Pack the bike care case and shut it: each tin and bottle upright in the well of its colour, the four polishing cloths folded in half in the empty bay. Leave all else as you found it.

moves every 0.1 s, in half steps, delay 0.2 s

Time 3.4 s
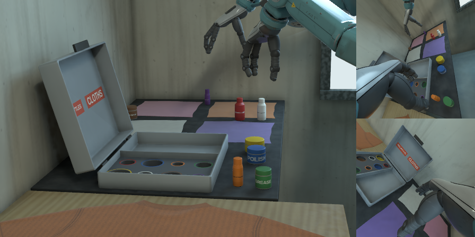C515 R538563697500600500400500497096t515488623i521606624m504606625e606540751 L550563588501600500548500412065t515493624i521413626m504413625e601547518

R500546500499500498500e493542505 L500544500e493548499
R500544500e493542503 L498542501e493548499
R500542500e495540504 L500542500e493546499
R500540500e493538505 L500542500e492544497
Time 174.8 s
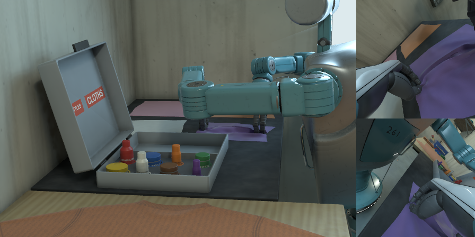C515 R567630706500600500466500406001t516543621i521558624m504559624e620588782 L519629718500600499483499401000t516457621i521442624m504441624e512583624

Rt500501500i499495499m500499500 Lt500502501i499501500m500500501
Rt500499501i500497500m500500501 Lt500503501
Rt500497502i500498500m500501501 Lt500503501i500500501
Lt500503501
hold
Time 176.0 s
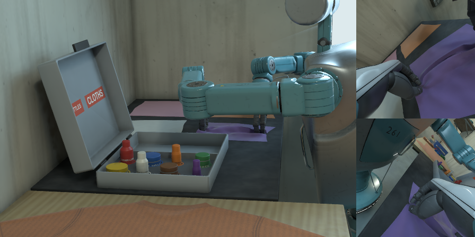C515 R567630706500600500466500406000t516542622i521557624m504557624e620588782 L519629718500600499483499401001t515459623i521444625m504442624e512583624

hold
Rt501509497i499491497m501497499 Lt501489496
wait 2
Rm500497499 Lm500503499
R501502502 L500500500
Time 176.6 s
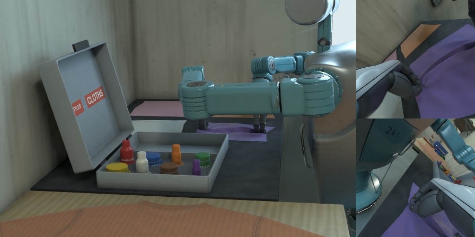C515 R567630706500600500466500406000t515543622i521556625m504555624e620588782 L519629718500600499483499401000t516458623i522444625m504444624e512583624

R501498502 L500494500
R501490502m500497499 L500488500
R500482500 L501480502
R500476500t501510496i500491497m500497499 L500476500
R500472500 L500472500
R500468500 L500470500
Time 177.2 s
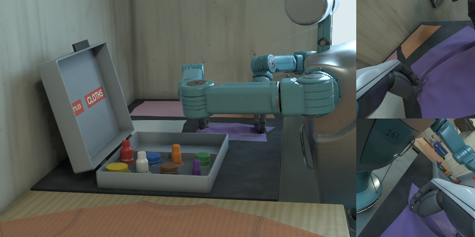C515 R567627706501600500466500406000t515543623i521556625m504555624e619587782 L519626718500600499483499401000t516458623i522444625m504444624e512581624

R499468498 L501468502
R500470500i499491496 L501468502
R500472500 L500472500
R498478501m500497499 L500480500
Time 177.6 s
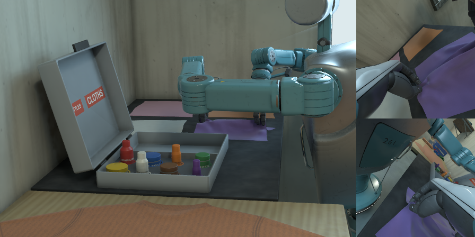C515 R567620706501600500466500406000t515543623i522556625m504554624e618584782 L519620719500600499483499401000t516458623i522444625m504444624e512578624

R500490500 L500488500
R500496500
hold
hold
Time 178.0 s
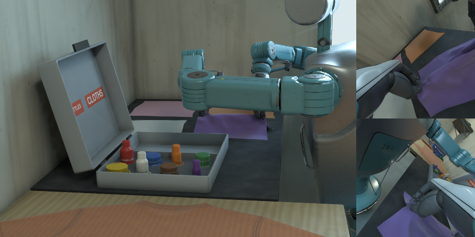C515 R567617706501600500466500406000t515543622i522556625m504554624e618583782 L519616718500600499483499401000t516458623i522444625m504444624e512577625

hold
R500492500 L500492500
R500482500 L500482500500498500500
R500470500 L500470500e502478499
R500462500 L500462500502496499500e502474499
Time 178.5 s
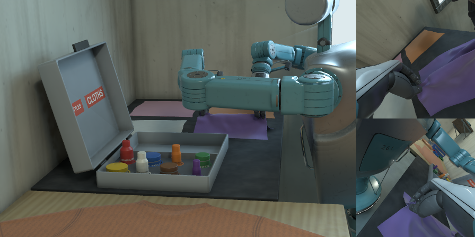C515 R567615706501600500466500406000t515543622i522556625m504554624e617582782 L519615718500600499483499401000t516458623i522444625m504444624e512576625

R497452499 L498452501e503472501
R495446498 L495446498499496498500
R483446494 L482446492499496498500
R470450488e461470488 L467450487502496499500
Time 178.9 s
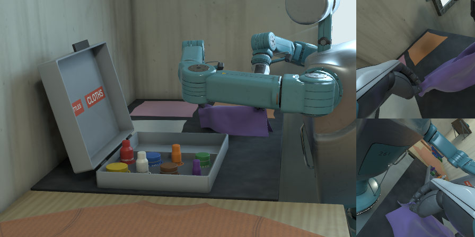C515 R567606706500600500466500406000t515543622i522556625m504554624e615578782 L519606718500600500486500401000t516458623i522444625m504444624e513570625

R457464483 L451464481
R449478480 L444478477500498500500
R442490480 L440490474
R442496478499500503500 L438496473
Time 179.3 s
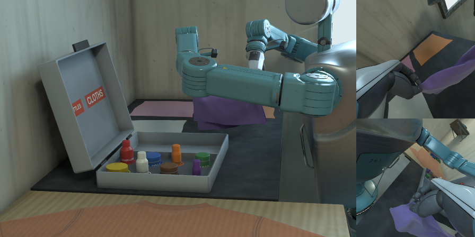C515 R559597703501600500466500406000t515543622i522556625m504554624e605573778 L511597715501600500488500401000t516458623i522444625m504444624e513567623

R442498478 L438500475
R442498478 L438500475
R442498478 L438500475
R442498478 L438500475
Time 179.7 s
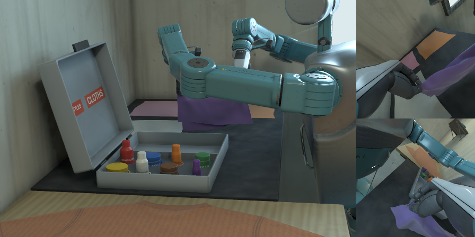C515 R547596698500600500466500406000t515543622i522556625m504554624e594572772 L498596710501600500489500401000t516458623i522444625m504444624e512568621

R447498480 L444500477
R454498482e468492474 L451500479
R462498485e473488476 L461498483
R470498488 L469498487
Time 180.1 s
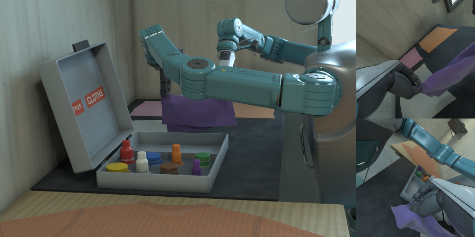C515 R535595693500600500466500406000t515543622i522556625m504554624e585571766 L485596704501600500489500401000t516458623i522444625m504444624e512568622

R477500492 L475500491
R485500495 L483500494
R492500497 L492500497
hold
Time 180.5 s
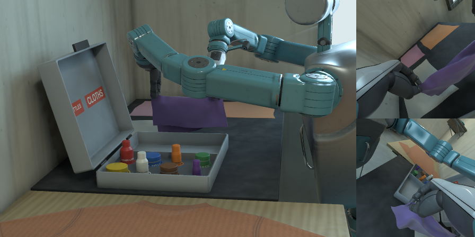C515 R529595691500600500466500406000t515543622i522556625m504554624e582570762 L479596702501600500489500401000t516458623i522444625m504444624e513567624

L500500500
hold
hold
R498502494 L498502494
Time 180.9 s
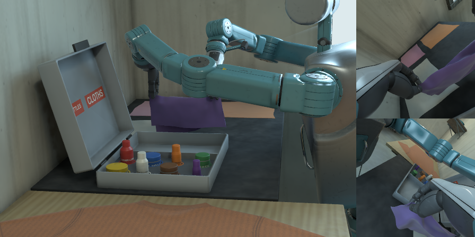C515 R528595691500600500466500406000t515543622i522556625m504554624e581570762 L478596701501600500489500401000t516458623i522444625m504444624e513567624

R497506486 L497506486
R494510479 L494510479
R492512475 L492512475e492504469
R490516470 L492514469
R490518463 L490514463
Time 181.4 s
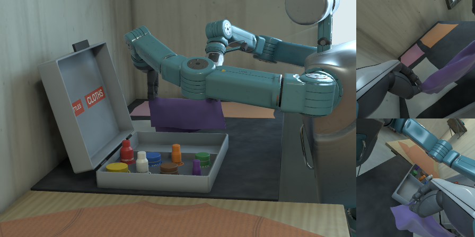C515 R527597688500600500466500406000t515543622i522556625m504554624e579571760 L477597698501600500489500401000t516458623i522444625m504444624e511568619

R489518461 L489516461
R490516463 L489516461
R490518463 L491518461
R489518461 L491518461
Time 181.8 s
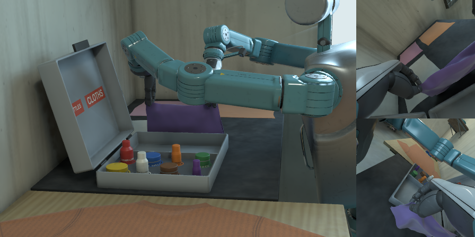C515 R525600680500600500466500406000t515543622i522556625m504554624e575572755 L475600690500600500489500401000t516458623i522444625m504444624e509571611

R489518461502500499500 L490518463
R491518462e483498473 L490520463
R491520462e483500474 L491520462
R492522464e483504474 L491520462501500502500
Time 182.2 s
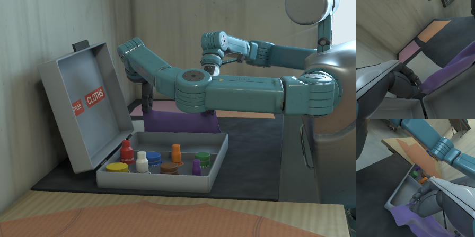C515 R523604672500600501466501406000t515543622i522556625m504554624e570573749 L473604682500600500489500401000t516458623i522444625m504444624e508574603

R490524465e486508475 L492524464
R492524464 L492522464
R492524464 L492522464
R492524464 L492524464
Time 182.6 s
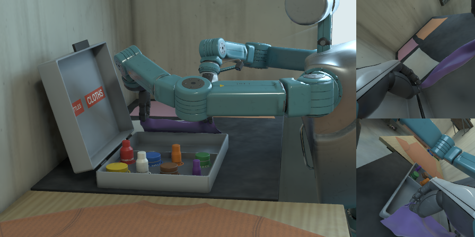C515 R521609664500600501466501406000t515543622i522556625m504554624e567574743 L471609674499600500489500401000t516458623i522444625m504444624e508577596

R493524466 L492524464
R495524465 L493524466
R492524464 L493524466
R492524464 L492526464
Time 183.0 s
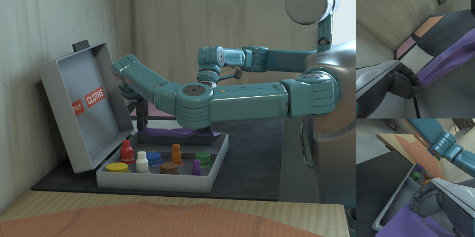C515 R519614656500600501466501406000t515543622i522556625m504554624e564577737 L470614666500600500489500401000t516458623i522444625m504444624e509581589

R492524464 L492524464e504504473
R493522466e488494470 L492524464
R493522466e491484473 L493522466
R494520468e494492474 L494522468
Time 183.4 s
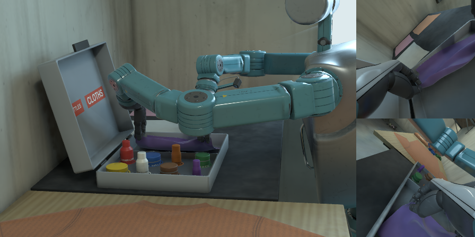C515 R518620649500600501466501406000t515543622i522556625m504554624e562578731 L468619659500600500489500401000t516458623i522444625m504444624e510583583

R496518474e496504478 L493518473
R496516478e494508481 L496514478
R495512483e496506484 L495512483
R497508488 L497508488
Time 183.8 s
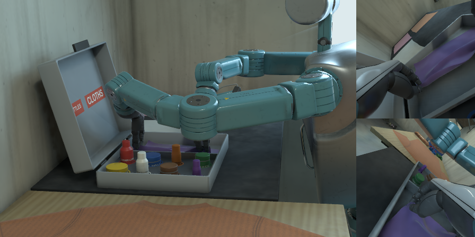C515 R517624642500600501466501406000t515543622i522556625m504554624e561578726 L467623652500600500489500401000t516458623i522444625m504444624e511584579

R500504494 L500504494
hold
hold
hold
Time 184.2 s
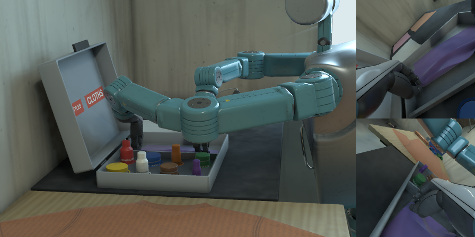C515 R516625640500600501466501406000t515543622i522556625m504554624e560578724 L466625650500600500489500401000t516458623i522444625m504444624e511585578

Ri499491497
Rt501504498i499496498m500501499 Lt501495498i499504498m500500499
Rt500494501i499503500m500507501 Lt500505501i499496500m500495501
Rt500487502i499509500m500511501 Lt499513501i500491500m500492501
Rt500485502i500510501 Lt500514502i500491501m500492501
Rt500490501
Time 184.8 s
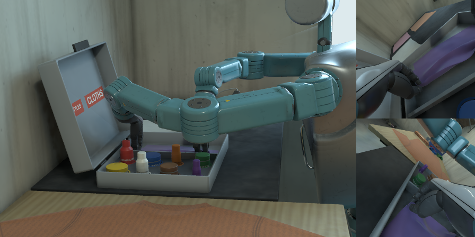C515 R516625640500600500466501406002t515540623i521557625m504558624e560578724 L466625650500600500489500401003t516460623i521443624m504441624e511585578

Ri500503500
Lt500501500
hold
hold
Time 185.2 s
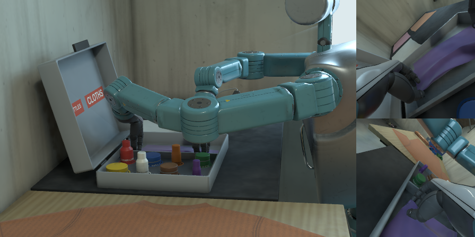C515 R516625640500600500466501406022t515528624i521566625m504565625e560578724 L466625650500600500489500401022t515472624i521435625m504434625e511585578

hold
R500494500 L500492500
R500484500 L500484500
R500476500 L502476499
R500468500498500501500 L503470501
R500460500 L503462501499502498500
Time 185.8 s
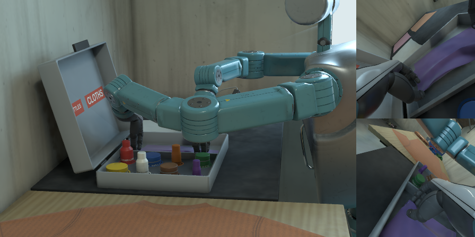C515 R516623640500600501466501406022t515528624i521566625m504565625e560577724 L466623650500600500489500401022t515471624i521435625m504434625e511584579

R500454504 L502454506
R500450506e503460503 L503450507
R501448508e506450504 L503448507
R501454508e505458502 L500454506
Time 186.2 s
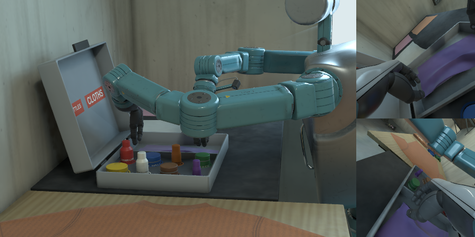C515 R516614641500600500466500406022t515528624i521566625m504565625e561571725 L467614651500600500488500401022t515472624i521435625m504434625e511580580

R502462506e504466500 L500462506
R500470504e504472499 L500472504
R500476504e504476499 L501476504
R501488502e505482502 L501486502
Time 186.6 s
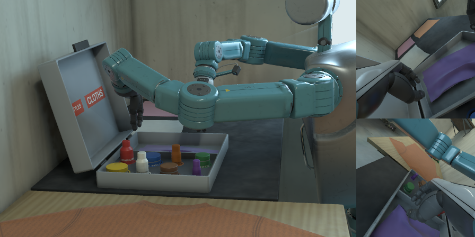C515 R517605642500600500466500406022t515528624i521566625m504565625e562563725 L467605652500600500488500401022t515472624i521435625m504434625e510576583

Re503492501
hold
hold
R501500513t500497500i500503500m500504500
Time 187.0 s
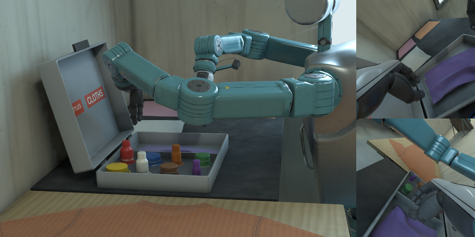C515 R516603642500600500466500406022t515528624i521566625m504565625e562561725 L467602653500600500488500401022t515472624i521435625m504434625e510575583

R500502528500498500500t500491500i500509500m500509500
R501502540t500486500i500514500m500514500
R501502551t500488500
R503502561
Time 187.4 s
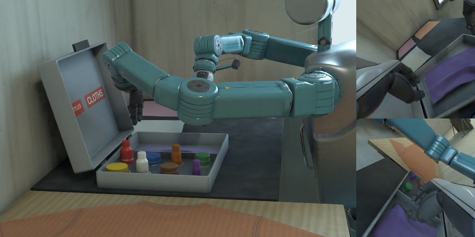C515 R517603646500600500467500406033t515523624i521571625m504571625e563562729 L467602653500600500488500401022t515472624i521435625m504434625e510575583

R502504570500498500500
R502504579e522508556
R502506585502498499500e528508558
R503506589e529510555
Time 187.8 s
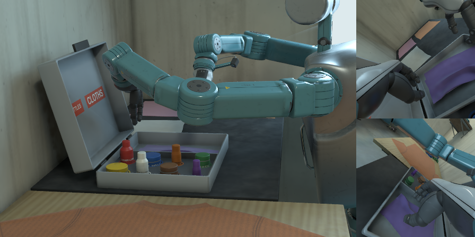C515 R517603660499600499468499405051t515514624i521580625m504580625e567564741 L467602653500600500488500401022t515472624i521435625m504434625e510575583

R503504587501498497500e530514553
R501504588e530514548
R496508588500498500500e530516544
R489512584e524518533
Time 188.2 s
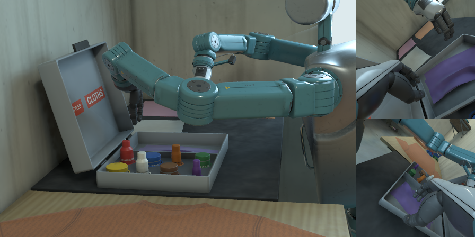C515 R517604679500600500469500405052t515513624i521580625m504580625e574567753 L467603653500600500488500401022t515472624i521435625m504434625e510575583

R478520580502496499500e514520520
R466526576e503520507
R461528574500498500500e496520500
R458528573500498500500e493518494
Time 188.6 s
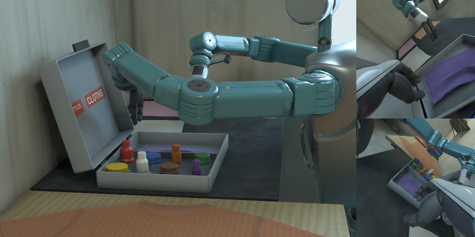C515 R514608697500600500471500404052t515513624i521580625m504580625e577571758 L467603653500600500488500401022t515472624i521435625m504434625e510575583

R460528572502496499500
R457530571
R459530570501498502500
R463530564501498502500
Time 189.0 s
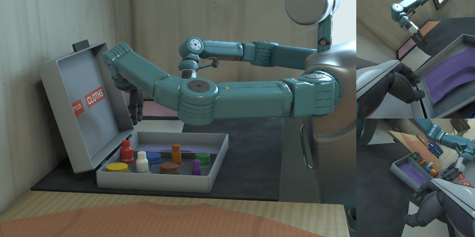C515 R505614713501600500473500404052t515513624i521580625m504580625e575575755 L467603653500600500488500401022t515472624i521435625m504434625e510575583

R468534556502498499500
R478540537502498499500
R488544520
R495538509
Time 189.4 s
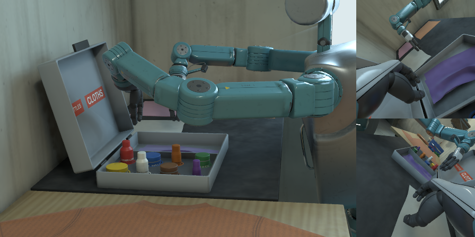C515 R498621726501600500475500403052t515513624i521580625m504580625e569578748 L467602653500600500488500401022t515472624i521435625m504434625e510575583

R499530503
R500520500
R500512500
R498506501
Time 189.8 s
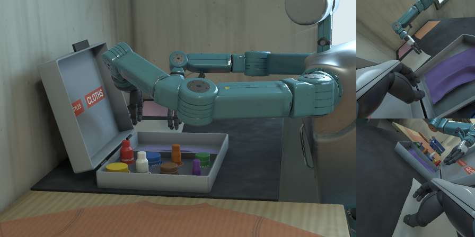C515 R497629727500600500475500403052t515513624i521580625m504580625e569582747 L467602653500600500488500401022t515472624i521435625m504434625e510575583

hold
Rm500501500
hold
Rt500501500
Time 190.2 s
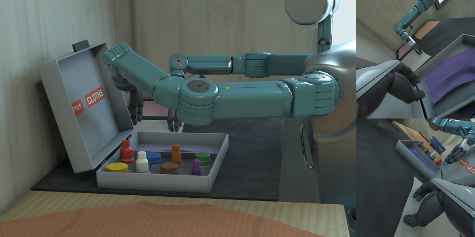C515 R497630727500600500475500403052t515513624i521580625m504580625e569582747 L467602653500600500488500401022t515472624i521435625m504434625e510575583

Rt500507500i500496500m500498500
Rt501513499i500492500m500496500
Rt501517497i500489499m500495499
R500502500t501515497i500490499m500494499
Rt500507499m500495500
Rt499488502i500506501m500502501
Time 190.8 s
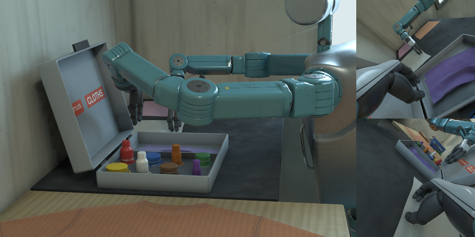C515 R496630727500600500475500403033t516527623i521573625m504576624e569582747 L467602653500600500488500401022t515472624i521435625m504434625e510575583

Rt499488502i500507501m500502501
Rt499490502i500507501
Rt500498501i500504501m500499501
Rt500504500i500500501
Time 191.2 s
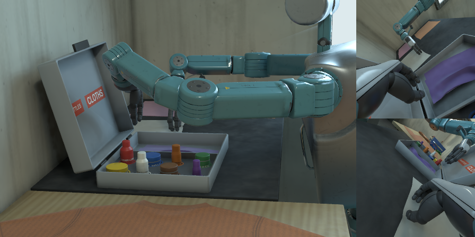C515 R497630728500600500475500403038t515521624i521573625m504575625e569582747 L467602653500600500488500401022t515472624i521435625m504434625e510575583

Rt501509499i500495500m500498500
Rt501511498i500493499m500497499
Rt500509499i500493499m500496499
Rt500504499
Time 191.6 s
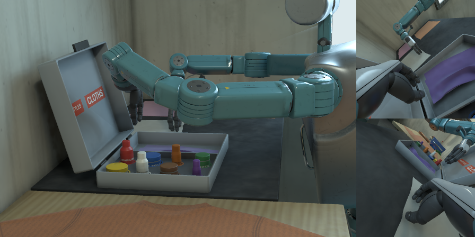C515 R497629727500600500475500403033t516525624i521572626m504573625e569582747 L467602653500600500488500401022t515472624i521435625m504434625e510575583

Rt499494501i500500501
Rt500497501i500499500
Rt500503500i500496499m500499500
Rt501512498i500492498m500497500
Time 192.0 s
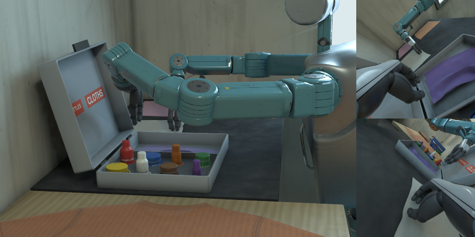C515 R497629727500600500475500403026t515528623i521569625m504570625e569582747 L467602653500600500488500401022t515472624i521435625m504434625e510575583

Rt501514496i500490497m500496499
Rt501511497i500491498m500496499
Rm500496499
Ri500497500
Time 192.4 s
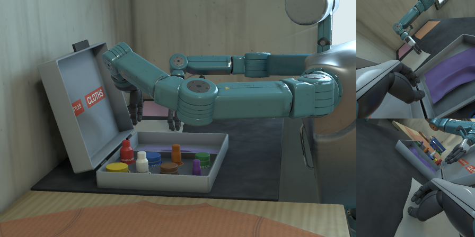C515 R497630727500600500475500403010t516539621i521561623m504567624e569582747 L467602653500600500488500401022t515472624i521435625m504434625e510575583

Rt498489504i500506503m500501502
Ri500505503m500499502
Rt499494502i500503501m500501501
Rt500498501i500501501m500499501
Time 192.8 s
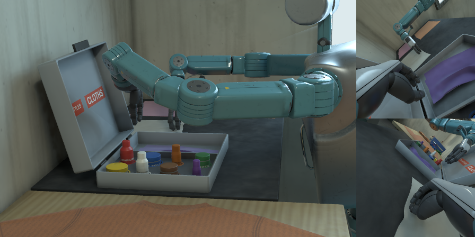C515 R497630727500600500475501403009t516538622i521559624m504564624e569582747 L467602653500600500488500401022t515472624i521435625m504434625e510575583

Rt500501500m500499500
Rt501507498i500496499m500498499
Rt501513496i500492497m500496498
Rt501513496m500496498
Rm500497499
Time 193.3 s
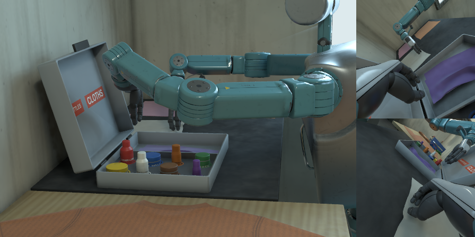C515 R497630727500600500475500403009t516537623i521559625m504563625e569582747 L467602653500600500488500401022t515472624i521435625m504434625e510575583

Rt501504499
Rt499489503i500506502m500501502
hold
Rt499490503
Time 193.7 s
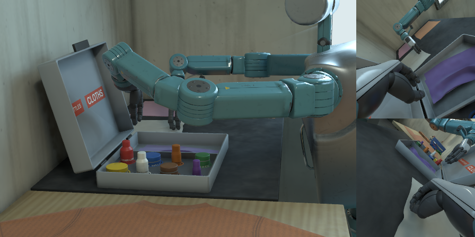C515 R497630727500600500475501403000t516543621i521555623m504560624e569582747 L467602653500600500488500401022t515472624i521435625m504434625e510575583

Ri500504502m500501501
R500498500t500496501i500504501m500502501
R500490500i500504501
R500482500m500501500
